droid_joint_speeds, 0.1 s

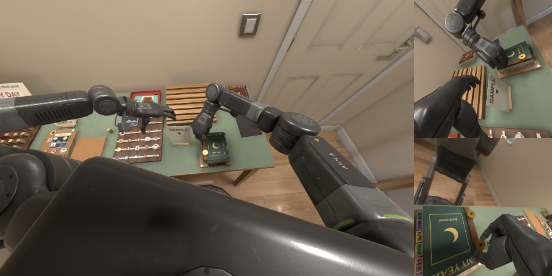R joints 65 -9 -88 51 103 -84 -102, 355 129 79, 1 0 -100, -93 38 -1, 11, tips 15 28 124, 15 65 126, 6 43 74, -10 40 66, -22 39 60. L joints 96 94 -122 128 81 -34 -11, 308 313 164, 0 -1 -100, -72 69 -1, 96, tips 15 23 116, 22 -117 117, 4 -117 119, -13 -118 115, -28 -113 96. Torso joints 396. Base. Head 17 62. Camera 53 22 669, 45 13 -88, 29 -96 0

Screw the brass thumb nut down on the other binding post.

[0.00, 0.00, 0.00, 0.00, 0.00, 0.00, 0.00, 1.00, 0.005, 0.038, -0.010, 0.011, -0.048, -0.010, 0.000, 0.000, 0.000, 0.000, 0.000, -0.015, 0.009, -0.003, -0.010, 0.00, 0.00, 0.00, 0.00, 0.00, 0.00, 0.00, 0.00, 0.000, 0.000, 0.000, 0.000, 0.000, 0.000, 0.000, 0.000, 0.000, 0.000, 0.000, 0.000, 0.000, 0.000, 0.000, 0.000, 0.000, 0.000, 0.00, 0.00, 0.00]
